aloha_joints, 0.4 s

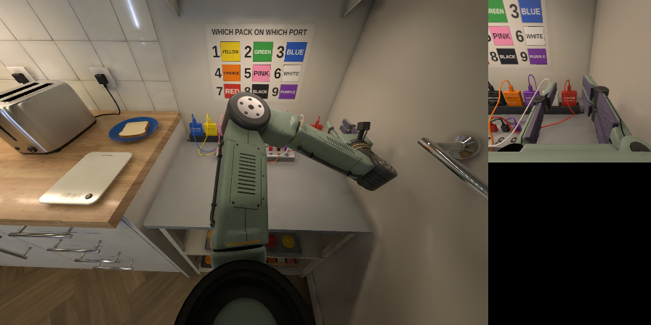R joints -6 111 105 115 -21 -100 67, 768 -340 200, 100 -3 -4, -3 -100 0, 45. Torso joints 595. Base. Head 1 45. Camera 238 1 528, 71 1 -70, 1 -100 0
[-0.109, 1.944, 1.832, 2.009, -0.365, -1.744, 1.175, 0.38, 0.595, 0.000, 0.000, 0.000, 0.010, 0.778]

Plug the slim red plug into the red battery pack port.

[-0.106, 1.944, 1.831, 2.011, -0.366, -1.754, 1.174, 0.38, 0.596, 0.000, 0.000, 0.000, 0.008, 0.778]
